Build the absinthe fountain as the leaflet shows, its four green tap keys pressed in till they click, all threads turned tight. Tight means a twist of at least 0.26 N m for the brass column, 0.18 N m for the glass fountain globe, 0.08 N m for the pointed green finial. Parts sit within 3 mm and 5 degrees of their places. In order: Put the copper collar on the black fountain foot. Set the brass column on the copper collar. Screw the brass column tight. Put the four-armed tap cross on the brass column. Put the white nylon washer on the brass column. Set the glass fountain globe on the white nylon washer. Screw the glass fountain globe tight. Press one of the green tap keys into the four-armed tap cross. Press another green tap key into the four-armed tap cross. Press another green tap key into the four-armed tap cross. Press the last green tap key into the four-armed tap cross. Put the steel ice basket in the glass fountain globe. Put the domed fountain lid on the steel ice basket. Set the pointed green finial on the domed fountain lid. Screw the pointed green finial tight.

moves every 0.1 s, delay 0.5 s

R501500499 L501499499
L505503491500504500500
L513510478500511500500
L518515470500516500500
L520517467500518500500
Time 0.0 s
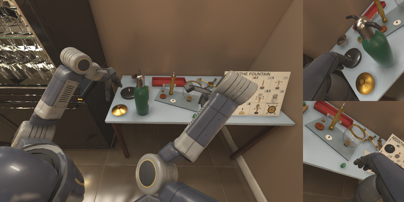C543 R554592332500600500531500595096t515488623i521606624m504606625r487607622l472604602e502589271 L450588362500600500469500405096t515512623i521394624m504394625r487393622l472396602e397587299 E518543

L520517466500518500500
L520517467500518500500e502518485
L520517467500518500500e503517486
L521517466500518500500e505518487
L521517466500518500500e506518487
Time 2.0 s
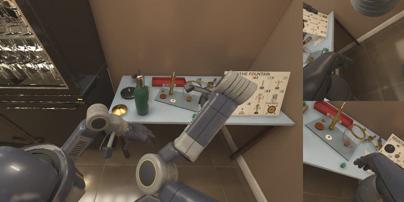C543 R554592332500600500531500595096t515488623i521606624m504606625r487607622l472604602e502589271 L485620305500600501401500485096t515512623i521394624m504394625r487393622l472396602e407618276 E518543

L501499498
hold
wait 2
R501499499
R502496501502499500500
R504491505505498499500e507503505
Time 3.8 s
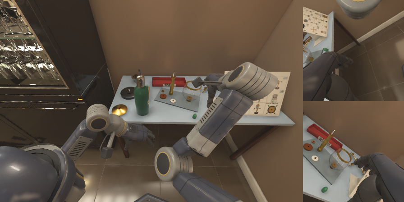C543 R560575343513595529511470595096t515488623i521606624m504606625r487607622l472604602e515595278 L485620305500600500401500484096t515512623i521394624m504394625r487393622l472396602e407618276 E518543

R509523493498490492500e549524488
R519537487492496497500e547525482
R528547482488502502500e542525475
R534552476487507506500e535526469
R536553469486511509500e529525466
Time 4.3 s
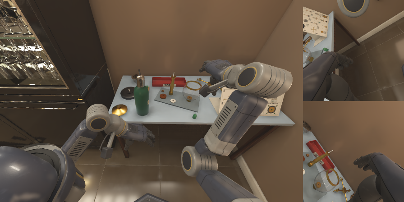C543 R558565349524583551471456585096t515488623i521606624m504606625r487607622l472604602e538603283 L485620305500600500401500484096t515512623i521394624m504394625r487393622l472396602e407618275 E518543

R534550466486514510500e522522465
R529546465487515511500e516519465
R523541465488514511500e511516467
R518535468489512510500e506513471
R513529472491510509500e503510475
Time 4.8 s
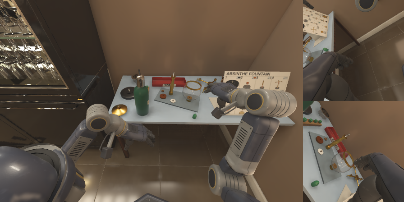C543 R572589339523591534473473592096t515488623i521606624m504606625r487607622l472604602e562617271 L485620305500600500401500484096t515512623i521394624m504394625r487393622l472396602e407618275 E518543

R508523475493509508500e501509479
R505517480495507506500e500507484
R504511486496505504500e499504489
R502507492497503502500e499502494
R500503496499501501500
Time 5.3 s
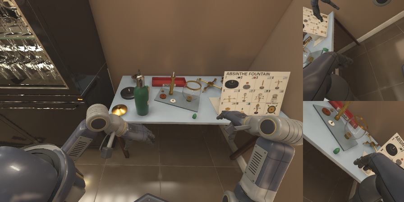C543 R584613320509599508501492600096t515488623i521606624m504606625r487607622l472604602e570627252 L484620305500600500401500484096t515512623i521394624m504394625r487393622l472396602e407618276 E518543

hold
hold
hold
hold
R500499499
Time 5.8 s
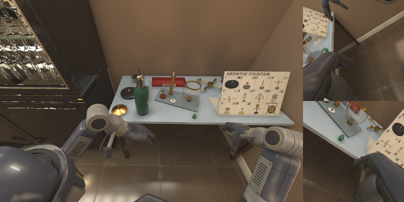C543 R586620312500600500512500599096t515488623i521606624m504606625r487607622l472604602e569630244 L485620305500600500401500484096t515512623i521394624m504394625r487393622l472396602e407618276 E518543

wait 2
R500499499 B501499500
B507496499
B516491497
B525486494
B532481493
B540476492
B546473491
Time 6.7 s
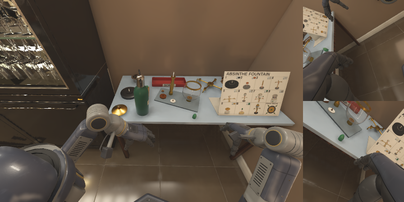C543 R586620311500600500512500599096t515488623i521606624m504606625r487607622l472604602e569631244 L485620305500600500401500484096t515512623i521394624m504394625r487393622l472396602e407618276 E518543

R501500499 B550470489
B553468488
B556467488
B557467488
B556467488
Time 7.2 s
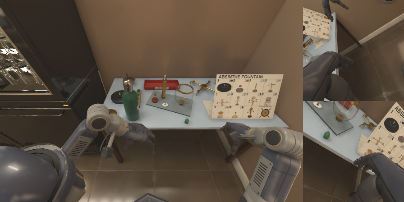C543 R587620312500600500512500599096t515488623i521606624m504606625r487607622l472604602e568631242 L485620305500600500401500484096t515512623i521394624m504394625r487393622l472396602e405618274 E518543

B553469489
B549471490
B544474491
B538477492
B531482493
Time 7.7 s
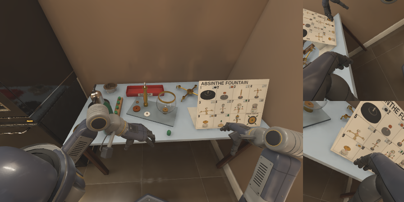C543 R586620311500600500512500599096t515488623i521606624m504606625r487607622l472604602e566630241 L485620305500600500401500484096t515512623i521394624m504394625r487393622l472396602e404618273 E518543

B523487495
B514492497
hold
hold
hold
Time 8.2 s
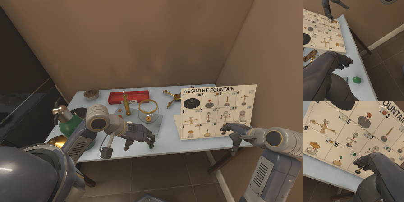C544 R586620311500600500512500599096t515488623i521606624m504606625r487607622l472604602e567630242 L484620305500600500401500484096t515512623i521394624m504394625r487393622l472396602e405618273 E518543

hold
hold
hold
hold
hold
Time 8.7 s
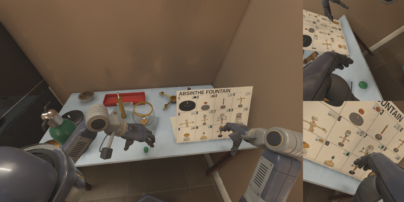C543 R586620311500600500512500599096t515488623i521606624m504606625r487607622l472604602e569631244 L484620305500600500401500484096t515512623i521394624m504394625r487393622l472396602e407618276 E518543

hold
Lr500502500
Li501500500m501500500r500520501l501508504
Li502500500r501551487l503537506
Li502500500m502500500r502562457l507561486
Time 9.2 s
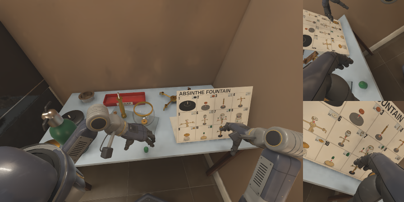C543 R586620311500600500512500599096t515488623i521606624m504606625r487607622l472604602e569630243 L485620305500600500401500484096t515512623i521394624m504394625r487393622l472396602e407618276 E518543

Lr502541448l506552460
Ll504525456
Lr501500485l500503475
Lr500500495l501500492
L498500500500499500500t500496501i500507501m500504500r500500497l500500495
L489500503500492500500t500489501i500508501m500511500l500500496
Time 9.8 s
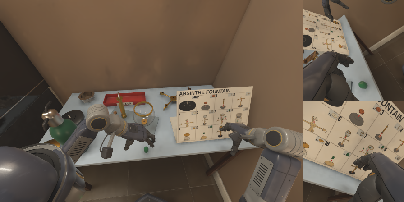C543 R586620311500600500512500599096t515488623i521606624m504606625r487607622l472604602e569630243 L485620305500600500401500484096t515512623i523395624m505394625r488447606l475436607e407618276 E518543

L479500505500485500500t500492501i501507501m500505500
L475500506500483500500t500494500i501504500m500505500
L475500507500482500500t500496501i500503500
L475500508500482500500t500488501i499506500m500507500r500499498l501499498
L476501509500482500500t499500500i500499500m500502500r500499500l501500500
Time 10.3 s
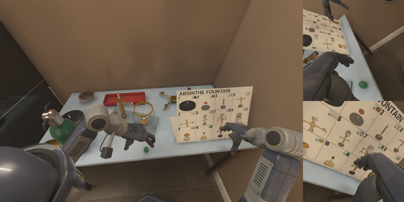C543 R586620311500600500512500599096t515488623i521606624m504606625r487607622l472604602e569630243 L484620305500600500401500484096t515511623i523397625m506395625r490460567l479461562e407618275 E518543

L476501509500482501500t500503499i500498500r500500501
L476500509500482501500t500506499
L476500511500482500500e501501487
L477501512500483500500
L477501512500483501500
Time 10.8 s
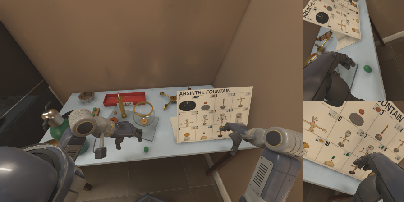C543 R586620311500600500512500599096t515488623i521606624m504606625r487607622l472604602e569631244 L471620310500600500412500453078t515498625i523406626m506405625r490460566l479461559e408622261 E518543

L478500514501482501500
L479500515501482500500
L480500516500482500500
L482500517500482500500
L484500517500484500500
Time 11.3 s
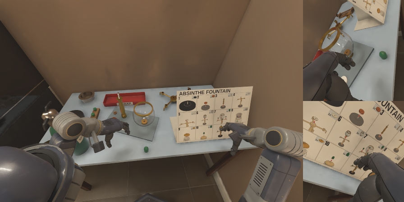C543 R586620311500600500512500599096t515488623i521606624m504606625r487607622l472604602e569631244 L458621316500600500433500426082t515501624i523405626m506405625r490460566l479461560e409623252 E518543

L490500510500490501500
hold
hold
hold
L495500509501492500500
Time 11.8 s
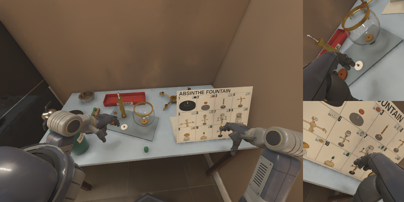C543 R586620311500600500512500599096t515488623i521606624m504606625r487607622l472604602e569630244 L447621325500600500462500407082t515501624i523405626m506405625r490460566l479461560e410624253 E518543

L489500519500485500500
L488500523500483500500e492493518
L490501524500482500500e493493520
L493501524500482500500e496494523
L495501524501482500500e498494525
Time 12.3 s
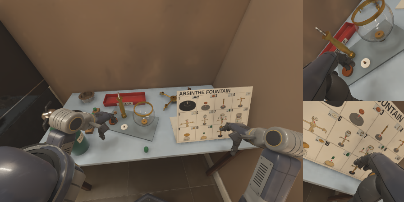C543 R586620311500600500512500599096t515488623i521606624m504606625r487607622l472604602e569630244 L444621328500600500471500404082t515501624i523405626m506405625r490460566l479461560e409623254 E518543

L495502524501482500500
L495503524501482500500
L496505524501482501500
L496509523500482501500
L496513520500482500500
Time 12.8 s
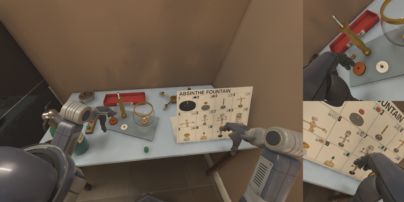C543 R586620311500600500512500599096t515488623i521606624m504606625r487607622l472604602e569631243 L439622341500600499503499400082t515501624i523405626m506405625r490460566l479461560e407620265 E518543

L496516517501482500500
L497520512501482500500e508502509
L499521507500484500500
L500513502500490501500
hold
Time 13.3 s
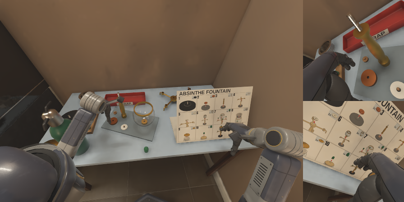C543 R586620311500600500512500599096t515488623i521606624m504606625r487607622l472604602e569630243 L436625355500600500537500407082t515501624i523405626m506405625r490460566l479461560e408618278 E518543

L500500499
hold
L500501499t500495500i500503500m500504500
L500511499t500494500i500504500m500505500
L500522499i500504500m500505500
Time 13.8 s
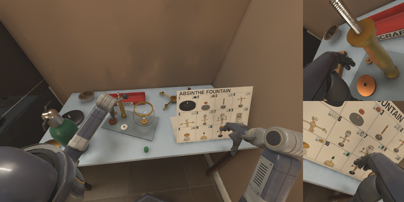C543 R586620311500600500512500599096t515488623i521606624m504606625r487607622l472604602e569630243 L435635361500600500563500422082t515501624i523405626m506405625r490460566l479461560e412619282 E518543

L500524499t500498500i501500500m500501500
L501520499t500493500i500503500m500503500r500500499l500500499
L500514500t500500501i500502500m500501500
L500509500t500501500
L500506499
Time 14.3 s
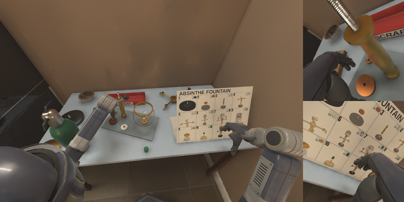C543 R586620311500600500512500599096t515488623i521606624m504606625r487607622l472604602e569630243 L435637361499600500563500422075t515498624i523407626m506408625r490460566l479461560e413620281 E518543

L501504498r500500501l500500501e499500498
L501505498t500501500m500499500e498499499
hold
Lt500502500
hold
